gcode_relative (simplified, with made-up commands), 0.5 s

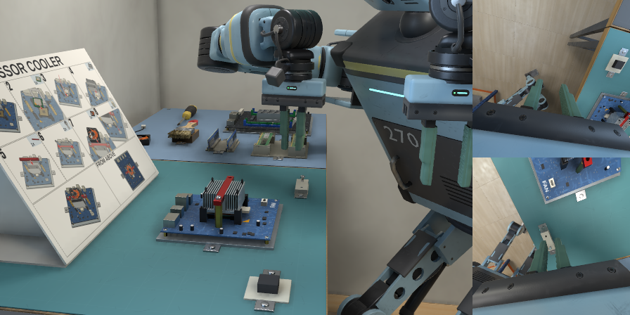R 387 -55 102, 1 1 -100, 73 -68 0, 15. L 399 313 148, 0 0 -100, 81 -59 0, 34. Base. Camera 912 748 348, -43 -86 -28, -89 45 1

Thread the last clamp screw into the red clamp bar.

T1 G91 G1 X-40.4 Y-21.5 Z-40.9 A-0.3 B-0.3 C45.8 S15.3
